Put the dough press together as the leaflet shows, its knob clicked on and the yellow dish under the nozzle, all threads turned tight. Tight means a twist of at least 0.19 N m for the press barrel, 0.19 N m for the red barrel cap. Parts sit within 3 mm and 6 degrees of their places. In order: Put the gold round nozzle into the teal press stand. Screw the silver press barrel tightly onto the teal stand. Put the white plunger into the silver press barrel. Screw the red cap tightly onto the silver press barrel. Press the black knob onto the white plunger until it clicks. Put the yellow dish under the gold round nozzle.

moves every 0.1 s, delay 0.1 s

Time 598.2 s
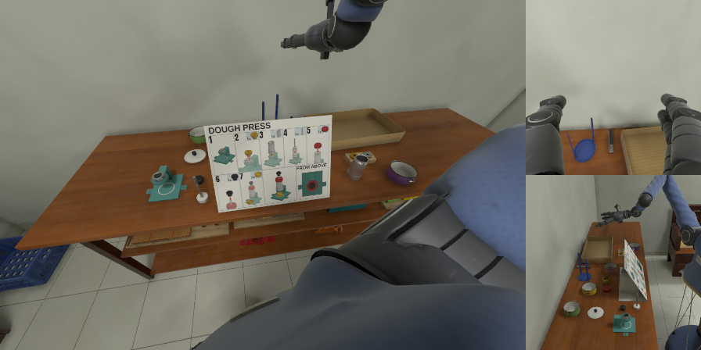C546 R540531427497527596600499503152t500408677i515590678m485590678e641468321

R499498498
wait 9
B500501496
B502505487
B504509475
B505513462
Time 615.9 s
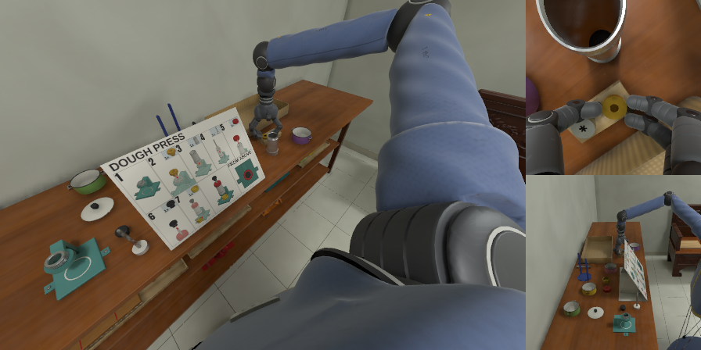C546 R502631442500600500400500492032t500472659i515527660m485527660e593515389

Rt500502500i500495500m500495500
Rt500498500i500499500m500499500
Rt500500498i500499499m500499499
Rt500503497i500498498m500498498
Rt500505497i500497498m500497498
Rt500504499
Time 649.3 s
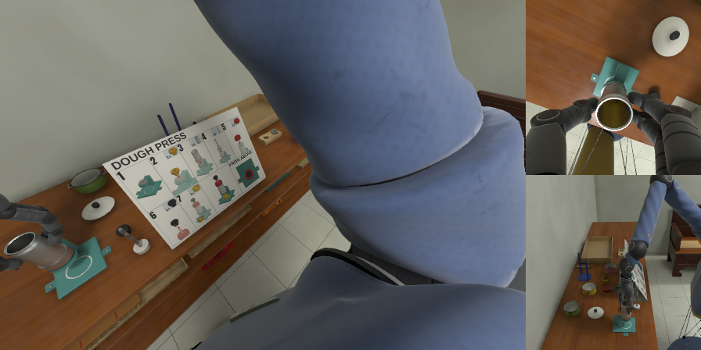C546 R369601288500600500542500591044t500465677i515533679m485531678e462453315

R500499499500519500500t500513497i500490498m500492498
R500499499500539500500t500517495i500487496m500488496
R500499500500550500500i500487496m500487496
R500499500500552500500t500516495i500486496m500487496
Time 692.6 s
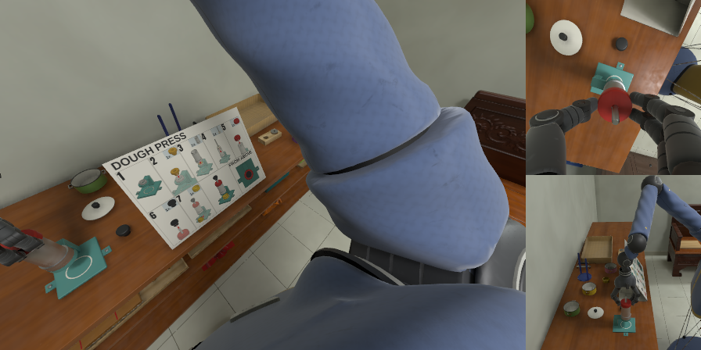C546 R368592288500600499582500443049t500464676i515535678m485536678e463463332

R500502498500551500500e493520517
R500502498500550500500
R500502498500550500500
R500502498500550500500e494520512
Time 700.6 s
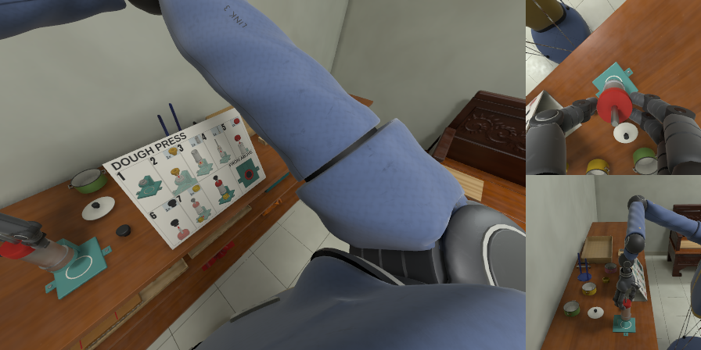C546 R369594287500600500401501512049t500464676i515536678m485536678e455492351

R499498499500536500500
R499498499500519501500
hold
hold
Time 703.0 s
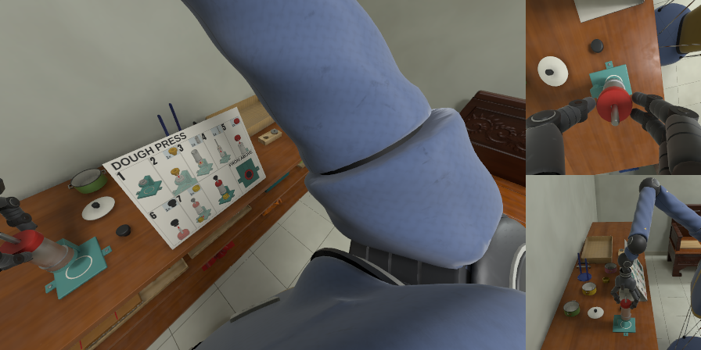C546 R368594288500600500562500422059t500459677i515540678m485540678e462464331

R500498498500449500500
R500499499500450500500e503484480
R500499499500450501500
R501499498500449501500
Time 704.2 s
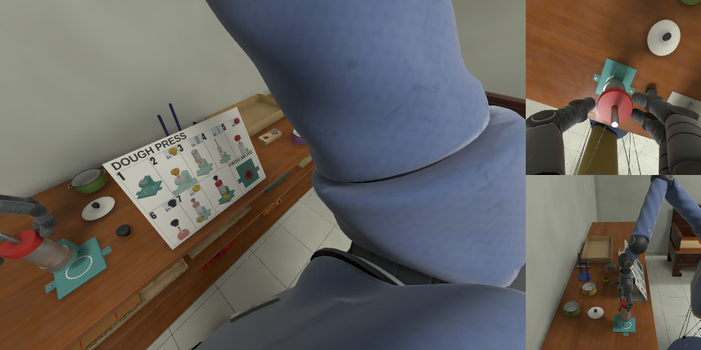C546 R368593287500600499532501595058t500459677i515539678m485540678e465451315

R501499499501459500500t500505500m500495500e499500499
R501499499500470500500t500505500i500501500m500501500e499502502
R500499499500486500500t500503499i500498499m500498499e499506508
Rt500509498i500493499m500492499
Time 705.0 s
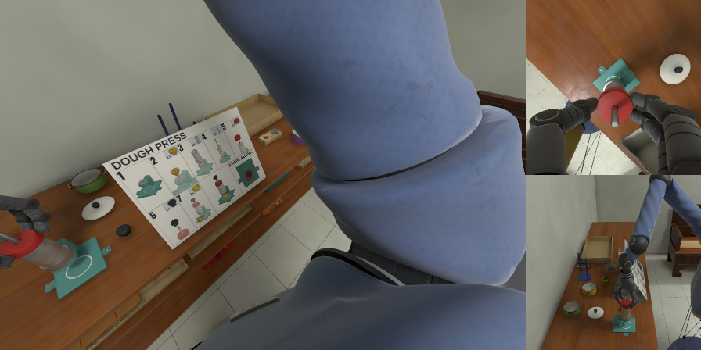C546 R368593287500600500512500599049t500465676i515536678m485537678e464454321

R500499499500550500500
R500499499500551500500
R500499499500551500500
R500499499500551500500e495518519
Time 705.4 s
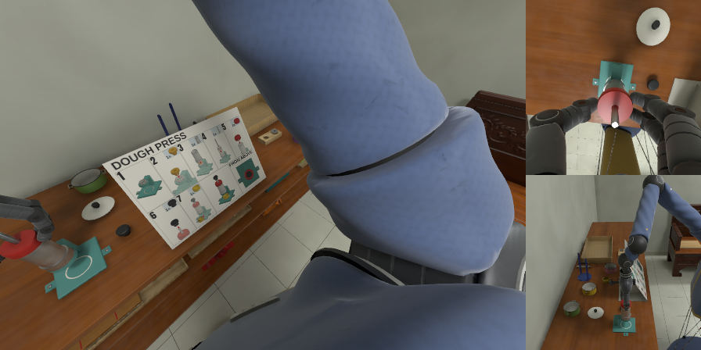C546 R368593287500600500578500562049t500465676i515536678m485537678e462463330

R500499499500551500500
R500499499500550500500
R501499499500550500500
R501499498500550500500e496518515
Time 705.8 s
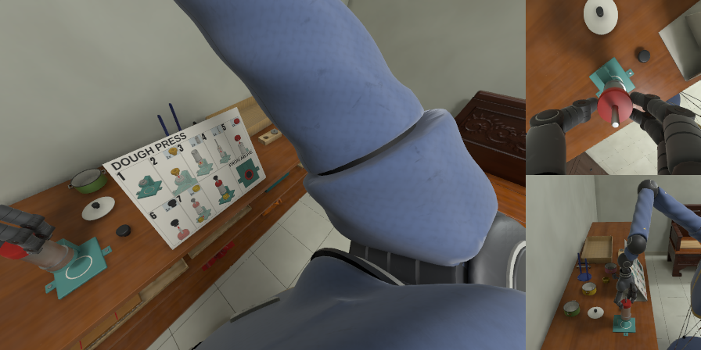C546 R368594288500600500600500500049t500465676i515536678m485537678e461469336

R500499498500547500500
R500499498500544500500e498509506
R500499498500544500500
R500499498500546500500e496514510
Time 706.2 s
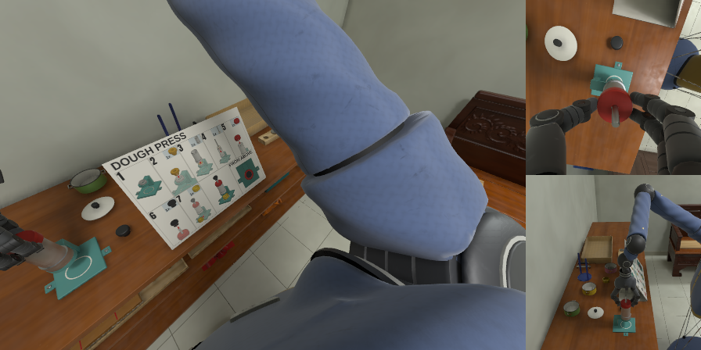C546 R368594288500600500576500435049t500464677i515536678m485536678e460475341

R500499498500548500500
R500499498500548500500
R500499498500548500500e496517510
R500499498500549500500
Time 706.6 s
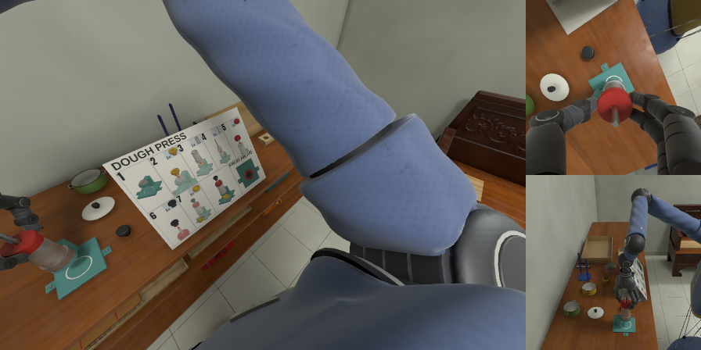C546 R369594288500600500504500400049t500464677i515536678m485536678e458483347

R500499497500549500500
R500499498500548500500e496515507
R499499498500548500500
R499499498500546500500
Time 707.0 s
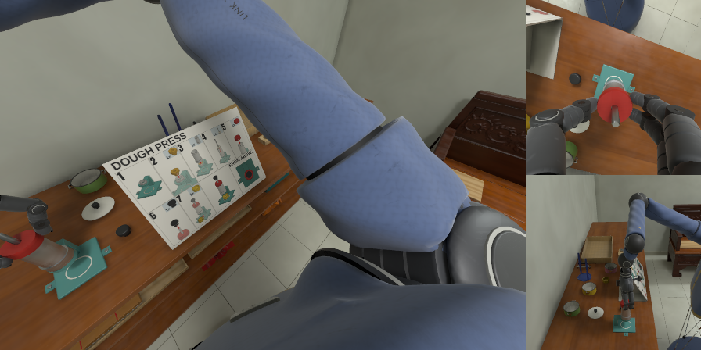C546 R369594288500600500435500424049t500464677i515536678m485536678e456490350

R499499498500544500500e500500500
R499499498500544500500e501493496
R499499498501546500500
R499498498500547501500e497511505
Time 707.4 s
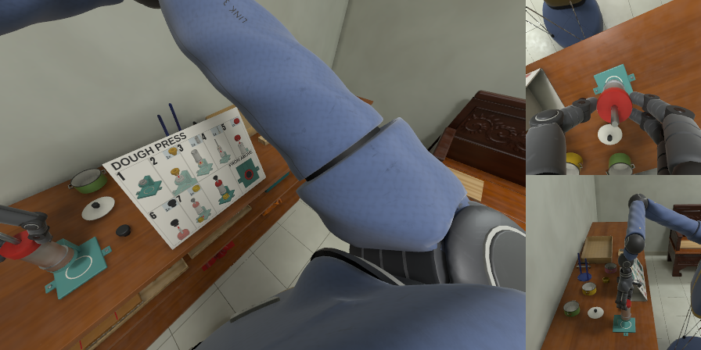C546 R369594288501600500404501473049t500464677i515535678m485536678e456490350

R499499498500545501500e500504503
R499499498500543500500
R499498498500532500500
R499498499500514500500e500502502
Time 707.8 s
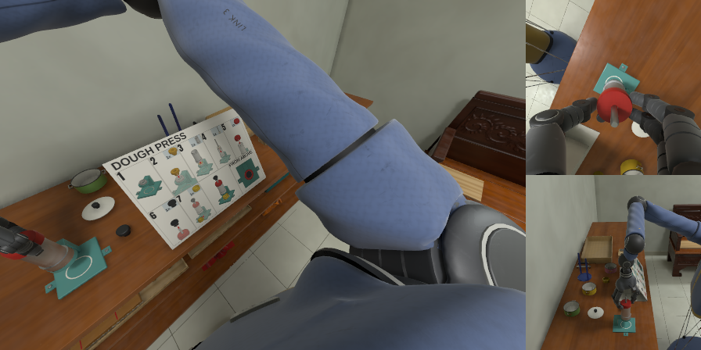C546 R369594287500600500409501542049t500464677i515535678m485536678e455494352

hold
hold
Rt500516496m500488498
Rt500508498i500495499m500494499e502495498
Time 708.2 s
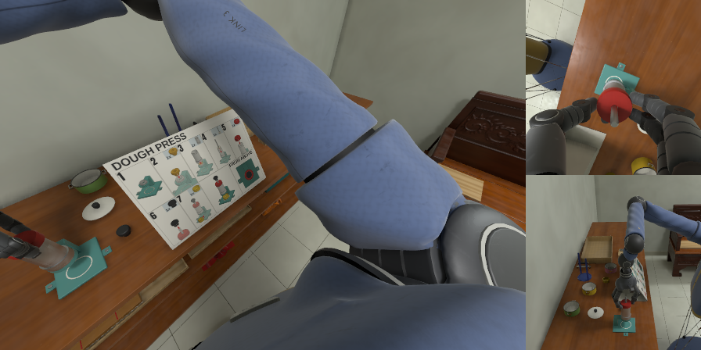C546 R369594287500600500410501544049t500464677i515535678m485536678e455494351

Rt500499500i500501500m500501500e503490496
R500499499500498500500t500498500i500502500m500502500e503488495
R500499499500494500500t500498500i500503500m500503500e504488495
R500499499500479501500t500497500i500504500m500504500
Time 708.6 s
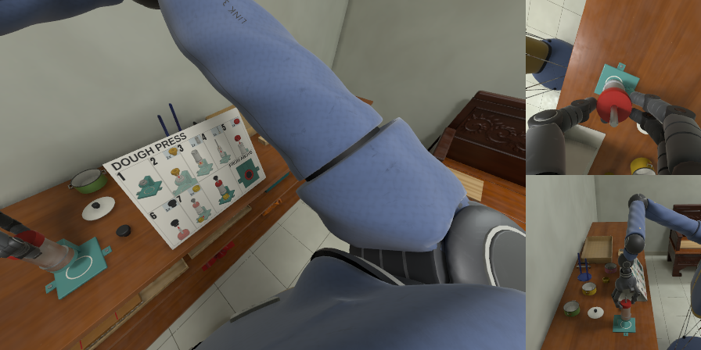C546 R369594287501600500409501540054t500461677i515537678m485538678e456488349

R500499500500461501500e504487494
R501499500500453500500t500498500m500501500
R501499499501452500500
R500499499501452500500e504485491
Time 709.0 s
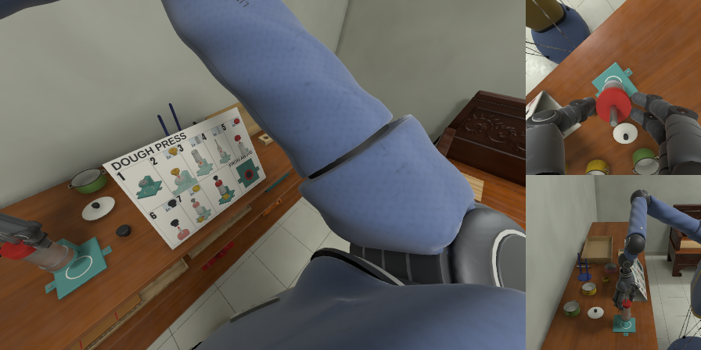C546 R369594288500600500403500477059t500459677i515540678m485540678e458482346

R500498500500452500500
R500499500500453500500e505484491
R500499500500456500500
R500499499500457500500e502493495
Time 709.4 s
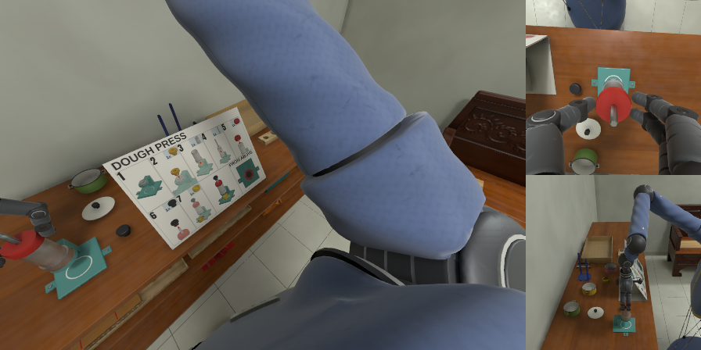C546 R368594288500600500442500419059t500459677i515540678m485540678e459475341

R500499500500455500500
R500499500500452500500
R499498499500450500500
R500498498500449501500e504483485
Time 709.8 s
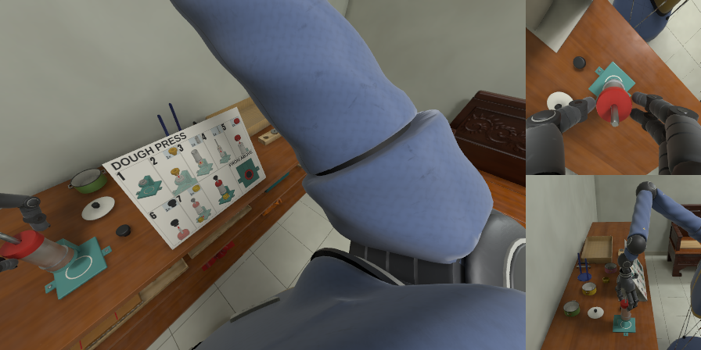C546 R368594288500600500500500400059t500459677i515540678m485540678e460471338

R500499498500450501500
R500499499500450500500
R500499499500450500500e502483481
R500499498500450500500
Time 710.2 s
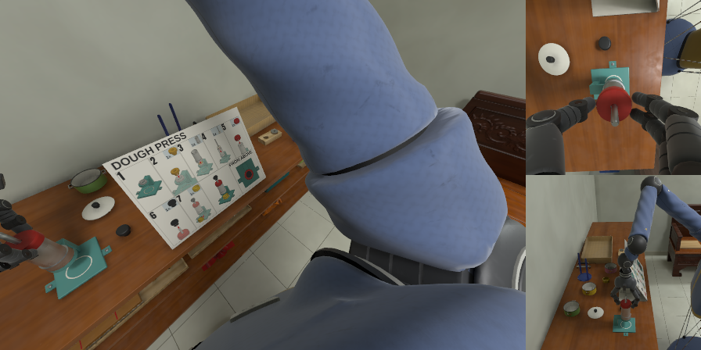C546 R368594288500600500576500435059t500459677i515540678m485540678e462462329

R500499498500450501500
R500499499500449501500e503485480
R500499499500449500500
R501499498500448500500
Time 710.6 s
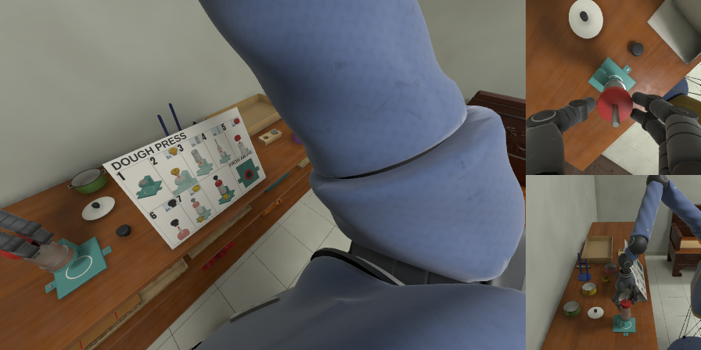C546 R368594288500600500600500507059t500459677i515540678m485540678e464454319

R500499498500450501500
R501498499500455501500e501498498
R501499499500458500500e499503504
R501499500500459500500e499502503
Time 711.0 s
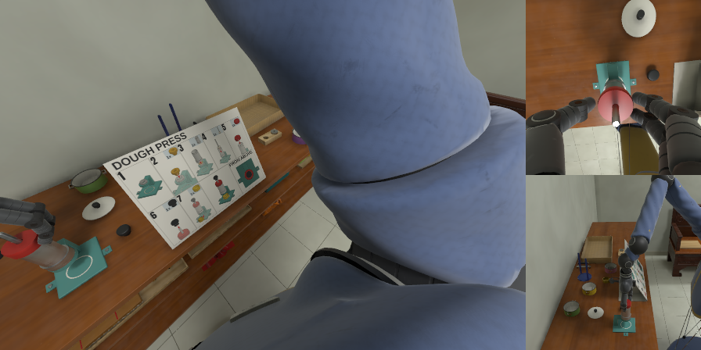C546 R368594287500600500571500571059t500459677i515540678m485540678e464452316

R501499499500460500500e499501501
R501499498500460500500t500505500i500495500m500495500e500500499
R501499498500460500500e499501501
R501499499500460500500t500505500i500495500m500495500e500500499
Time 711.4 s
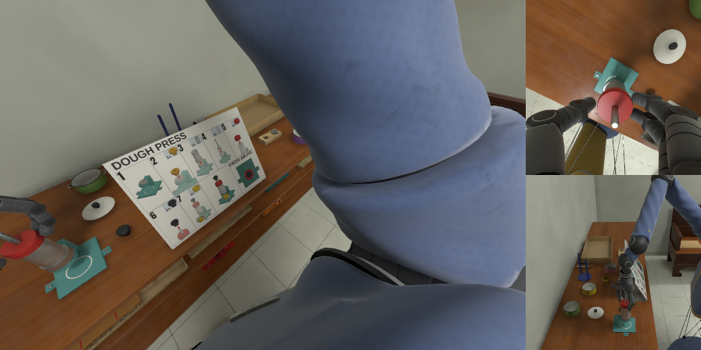C546 R368594287500600499517500599054t500462677i515538678m485538678e464451315

R500499499500470500500t500506500i500500499m500501500e499502502
R500499498501486500500t500505499i500497499m500496499e498506508
R500499499500496501500t500513497i500490498m500490498
R500499500500499500500t500519494i500484497m500483496
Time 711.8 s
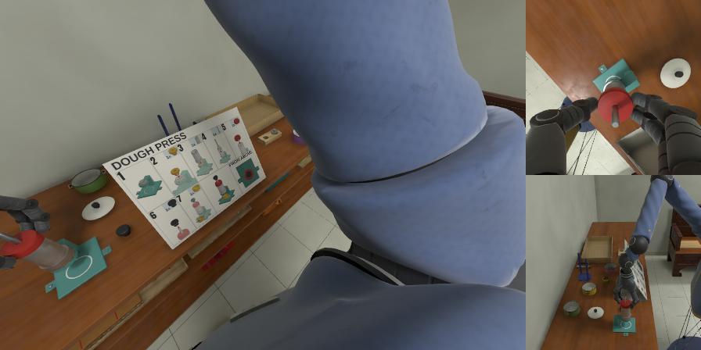C546 R368594287500600500488500599052t500464677i515538678m485538678e465452317

R500499499500513500500t500519494i500484497m500483496
R499499499500534500500t500521494i500484497m500482496
R499499499500547500500t500520494
R500499500500551500500
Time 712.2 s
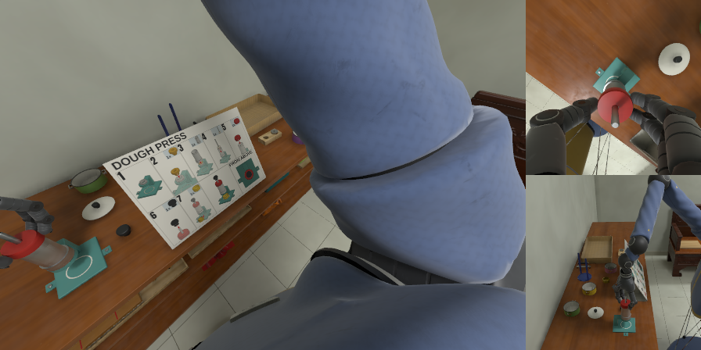C546 R368594287500600500530500595050t500465676i515537678m485537678e463457323

R500499499500551500500
R500499499500551500500e496518520
R500498499500551500500
R500499499500551500500
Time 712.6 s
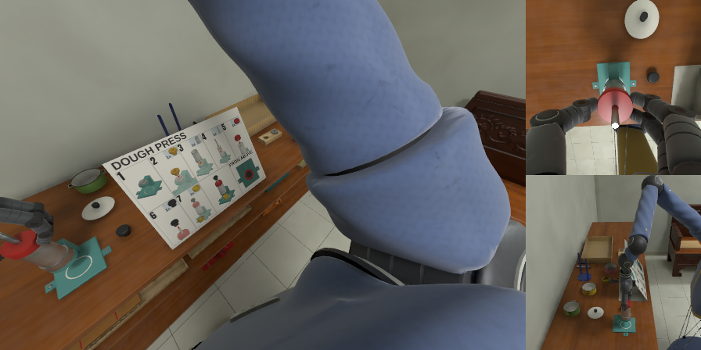C546 R368594287500600500589500546050t500464676i515537678m485537678e462464332

R500499499500550500500
R501498499500550500500e496518516
R501499499500550500500
R501499498500547500500e496516513
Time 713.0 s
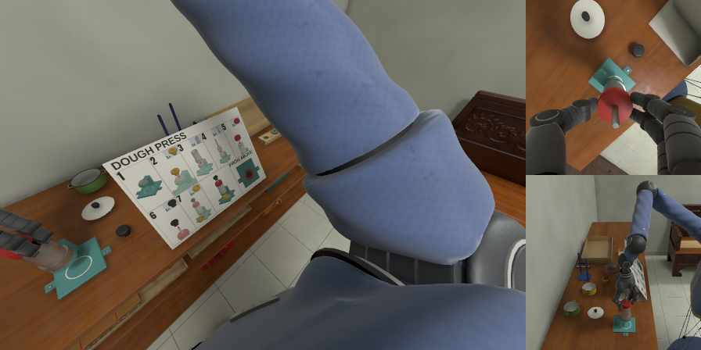C546 R368594288500600500596500472050t500464677i515536678m485537678e460472339

R501498498500544500500e498508507
R500498498500544500500
R500498498500546500500e497515510
R500498498500548501500
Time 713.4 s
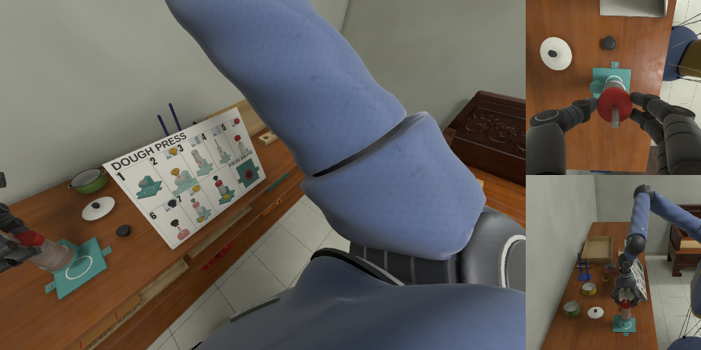C546 R368594288500600500556500417050t500464677i515536678m485536678e459477343

R501498498500549500500
R500498498500548500500e495516510
R500499498500548500500
R500498497500548500500
